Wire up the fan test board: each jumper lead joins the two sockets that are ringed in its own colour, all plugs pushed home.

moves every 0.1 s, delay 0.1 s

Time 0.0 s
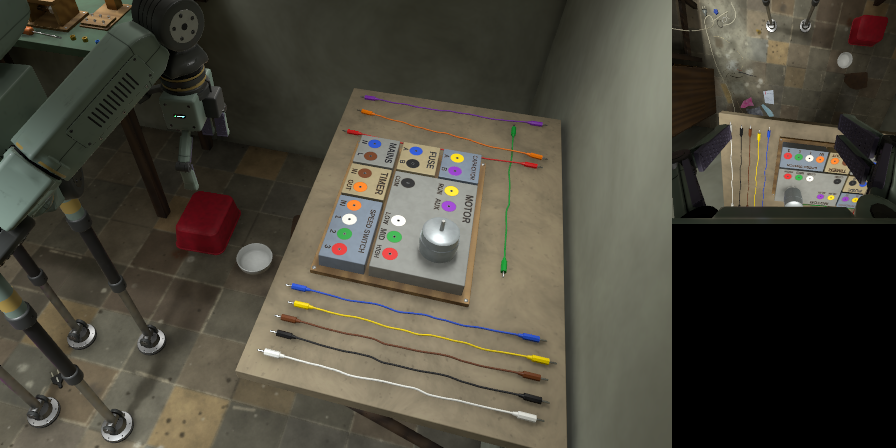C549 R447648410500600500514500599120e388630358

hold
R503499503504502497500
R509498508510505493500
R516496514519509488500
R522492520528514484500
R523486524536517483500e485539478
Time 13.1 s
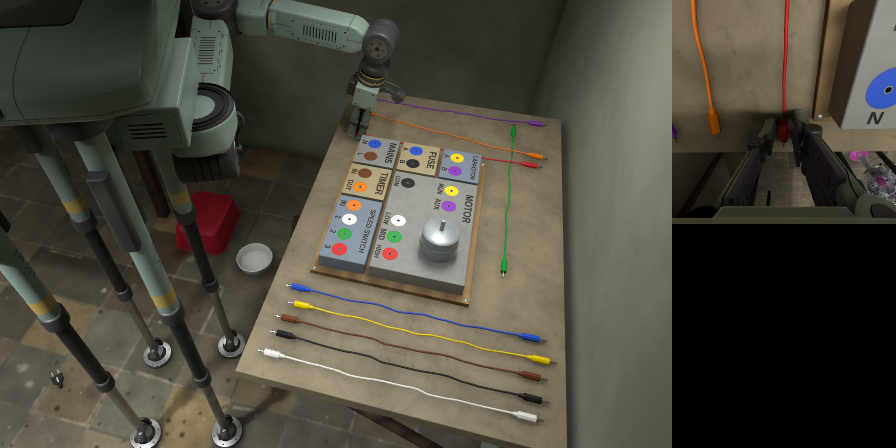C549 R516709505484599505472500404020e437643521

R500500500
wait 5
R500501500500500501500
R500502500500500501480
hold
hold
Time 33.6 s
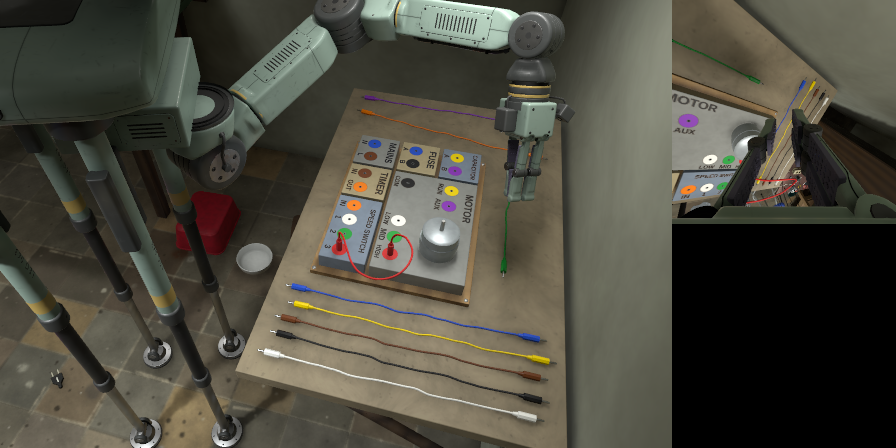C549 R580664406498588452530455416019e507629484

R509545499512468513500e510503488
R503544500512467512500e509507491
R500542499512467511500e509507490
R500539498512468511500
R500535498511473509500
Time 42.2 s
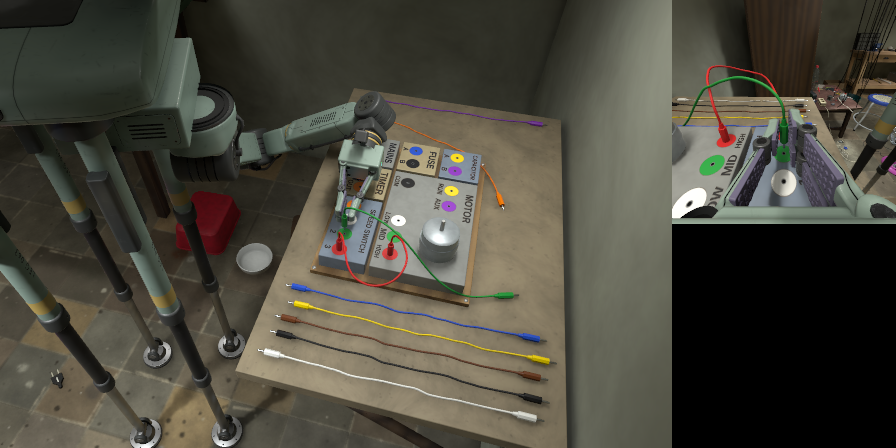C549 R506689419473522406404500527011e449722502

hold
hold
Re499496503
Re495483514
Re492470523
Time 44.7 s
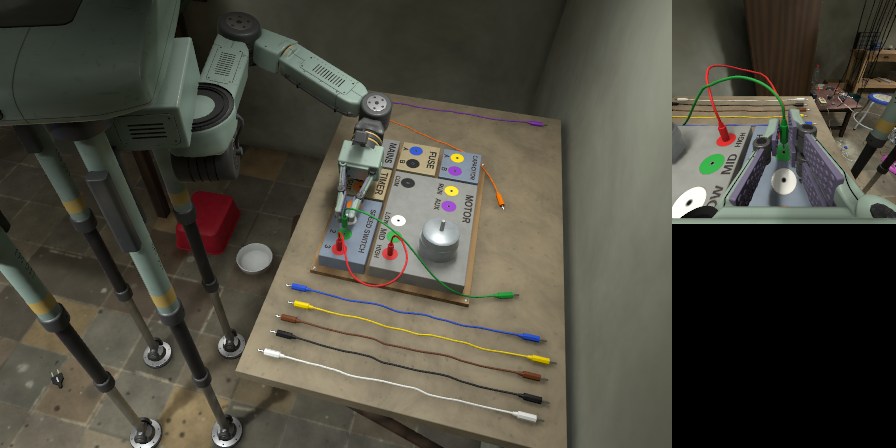C549 R506690419473523406404500527011e447659523

R500506500
R500505501
R501505501
R501506501
R501507501
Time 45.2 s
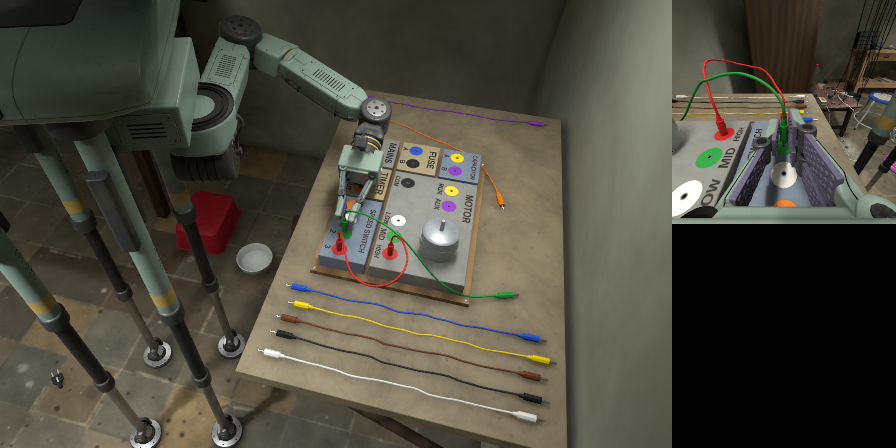C549 R506693419473522406404500527011e447662523

R501508501
R501509501
R501509501
R501509500
hold
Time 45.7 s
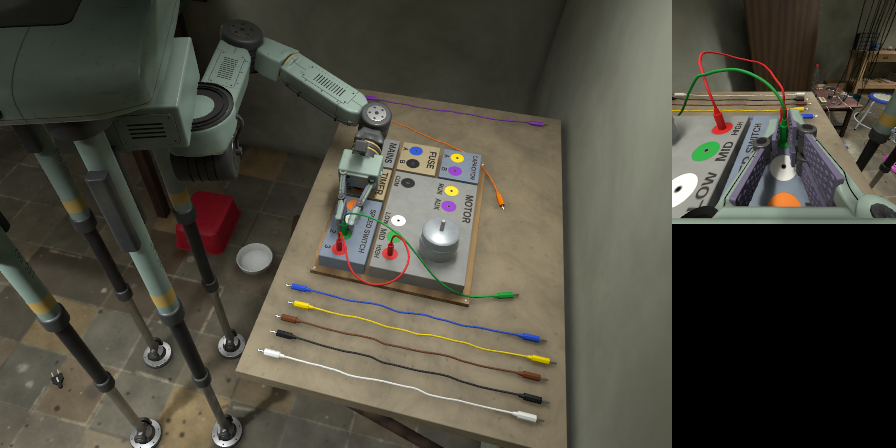C549 R506696419473521406404500527010e447664523

hold
R501503500e500494500
R501500500e500493500
Re501492500
hold
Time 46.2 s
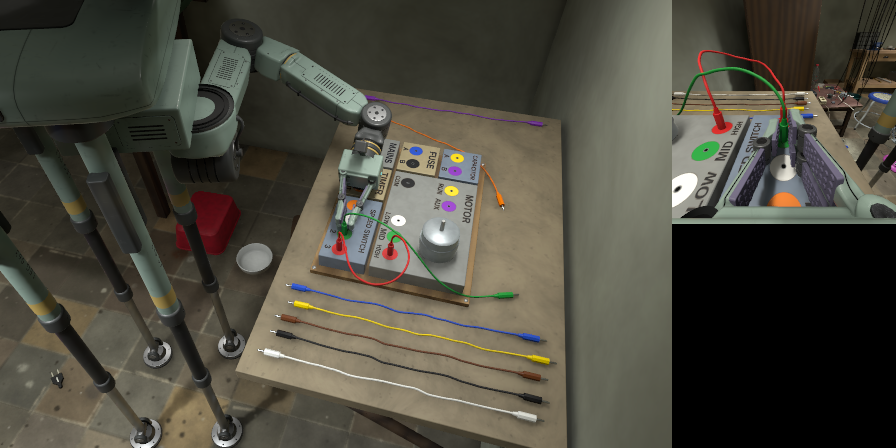C549 R506696419473522406404500528010e447663523

hold
hold
R501499501
R501499501500500500510
R501499500500500500509
hold
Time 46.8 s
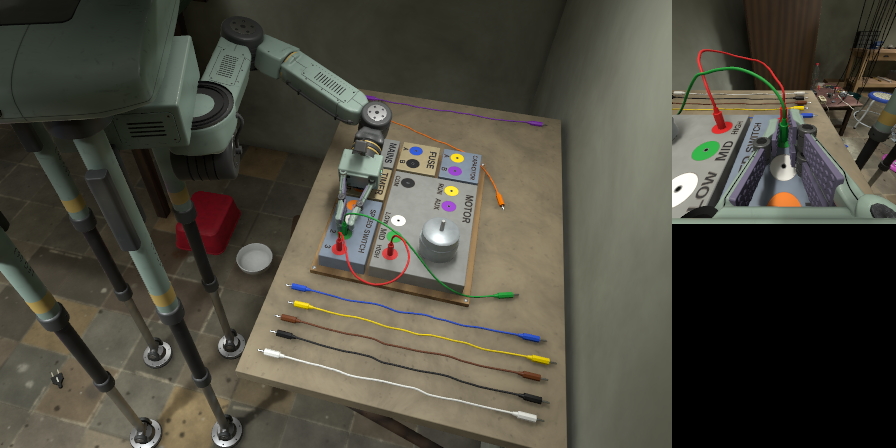C549 R506696419473522406404500528010e448662523

hold
R500499501
R502492507
R504483513500500499500
R506469512503501495500
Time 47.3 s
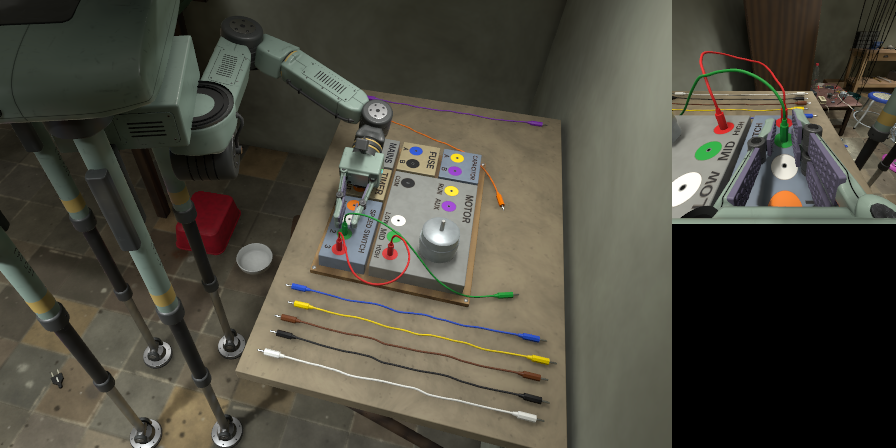C549 R507695420473522406404500528020e447661523

R508455507507502490500e498466497
R511446499510504486500e508456493
R516443492512506484500e516453490
R526450485512507483500e530455486
R536460479512507482500e543467484
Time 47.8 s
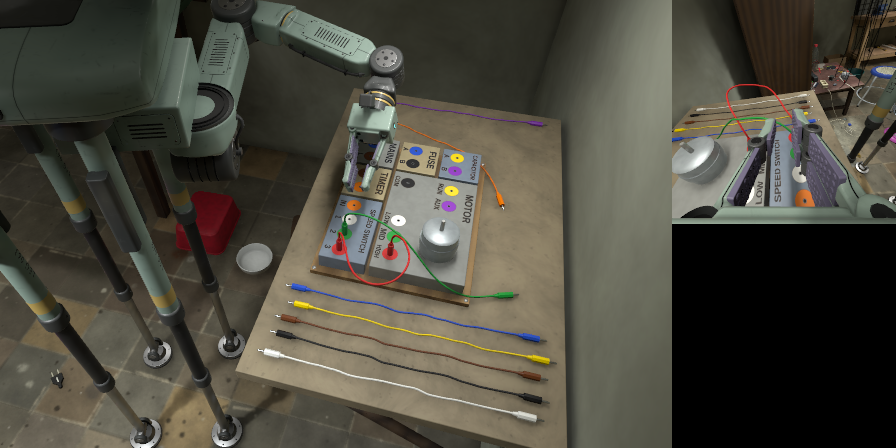C549 R514668422475544414408517536020e453638518

R544474474513508482500e555479481
R549486472513508482500e562490477
R551494471514509482500e565498473
R553497471514509483500e566501467
R553498470515509483500e564501460
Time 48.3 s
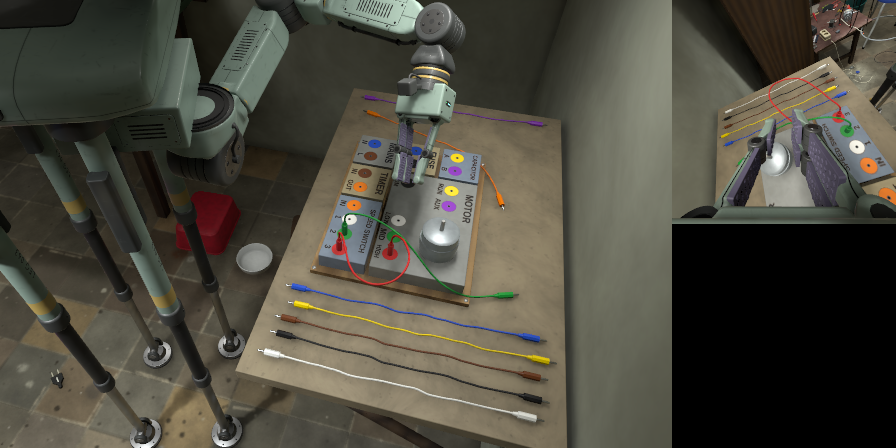C549 R536657409480569430422532554020e479632508

R553500470516510484500e558498454
R552502470516511484500e554499448
R552506470516511485500e546496445
R548517473516511486500
R541529476516512486500
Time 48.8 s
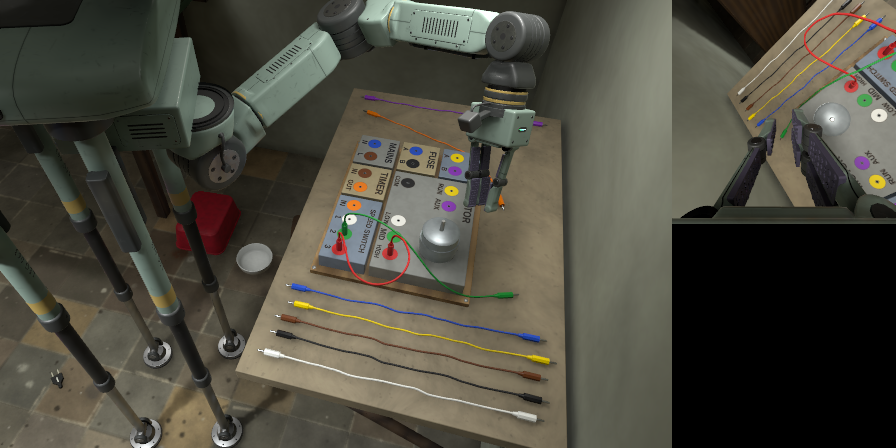C549 R564657393491589456445533577020e510631482

R530544482517513486500
R520554488517513487500
R509559494518514488500
R502558497518514490500
R499554498515512492500
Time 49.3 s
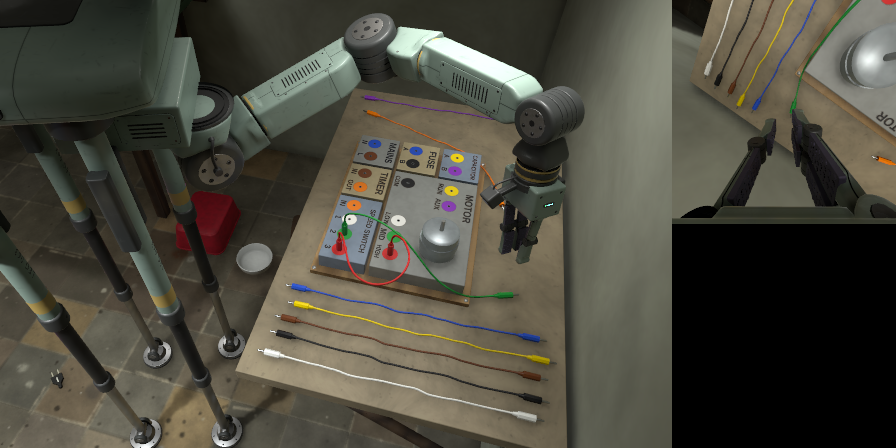C549 R578680385506599486472515595020e520632465

R499546498511509494500
R499535499507505496500
R500524500
R500512500
hold
